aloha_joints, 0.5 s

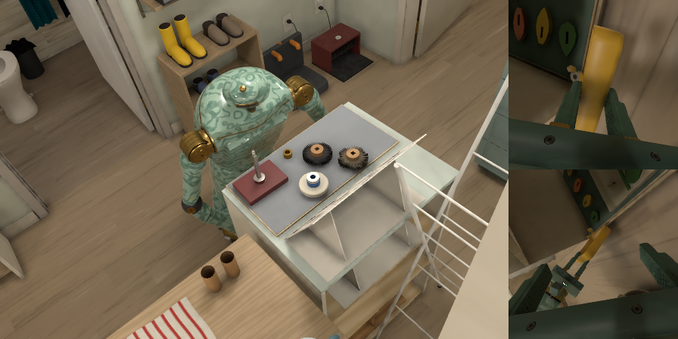R joints 26 23 -60 68 -46 16 -50, 362 -32 248, 30 77 -57, -21 -53 -82, 110. L joints 36 29 -89 60 -20 -43 -138, 343 256 150, 41 4 -91, -90 -10 -41, 29. Torso joints 13. Base. Camera 1426 -504 2113, -61 24 -76, 52 84 -15
[0.625, 0.514, -1.550, 1.053, -0.349, -0.758, -2.400, 0.26, 0.452, 0.409, -1.053, 1.190, -0.807, 0.278, -0.872, 1.00, 0.013, 0.000, 0.000, 0.000]

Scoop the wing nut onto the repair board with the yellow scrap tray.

[0.661, 0.528, -1.574, 1.076, -0.248, -0.735, -2.485, 0.18, 0.452, 0.409, -1.052, 1.190, -0.808, 0.278, -0.873, 1.00, 0.013, 0.000, 0.000, 0.000]
